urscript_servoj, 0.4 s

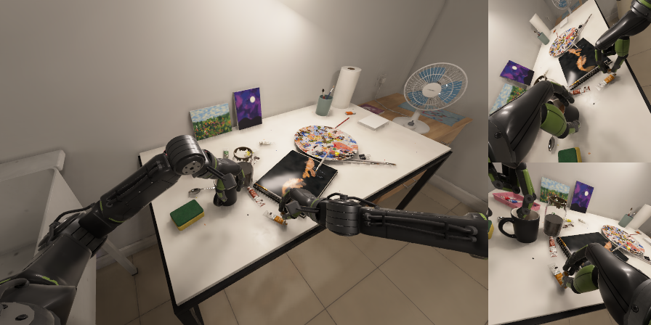R joints 86 31 -112 107 30 -39 98, 492 9 67, 2 35 -94, 94 30 13, 7, tips 15 36 125, 24 59 126, 6 57 125, -10 41 59, -22 41 53. L joints 39 42 -33 121 47 -88 26, 467 173 138, 0 0 -100, -92 39 0, 38, tips 15 -20 124, 24 -73 125, 6 -74 126, -10 -40 66, -21 -39 59. Torso joints 362. Camera 104 24 589, 73 21 -65, 28 -96 0
servoj([1.5068, 0.5387, -1.9549, 1.8652, 0.5216, -0.6840, 1.7036]) # right
rq_move(237) # right
set_thumb([0.015, 0.036, 0.125]) # right
set_index([0.024, 0.059, 0.126]) # right
set_middle([0.006, 0.057, 0.125]) # right
set_ring([-0.010, 0.041, 0.059]) # right
set_little([-0.022, 0.041, 0.053]) # right
servoj([0.6835, 0.7293, -0.5709, 2.1098, 0.8198, -1.5316, 0.4514]) # left
rq_move(154) # left
set_thumb([0.015, -0.020, 0.124]) # left
set_index([0.024, -0.073, 0.125]) # left
set_middle([0.006, -0.074, 0.126]) # left
set_ring([-0.010, -0.040, 0.066]) # left
set_little([-0.021, -0.039, 0.059]) # left
set_torso([0.362])

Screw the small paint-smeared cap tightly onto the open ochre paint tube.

servoj([1.3864, 0.7750, -1.8657, 1.7224, 0.4692, -0.2802, 1.7037]) # right
rq_move(255) # right
set_thumb([0.016, 0.042, 0.123]) # right
set_index([0.023, 0.055, 0.125]) # right
set_middle([0.006, 0.055, 0.124]) # right
servoj([0.7255, 0.4945, -0.7562, 2.0116, 0.5935, -1.5431, 0.5468]) # left
